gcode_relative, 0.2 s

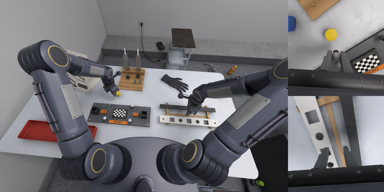R 361 -288 88, 0 0 -100, 97 -26 0, 36. L 494 217 91, 1 0 -100, -71 -71 0, 20. Base. Head 0 58. Camera 42 0 786, 53 0 -85, 0 -100 0

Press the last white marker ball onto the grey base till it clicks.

T2 G91 G1 X-34.8 Y20.9 Z-2.5 A0.0 B0.0 C0.0 S9.4
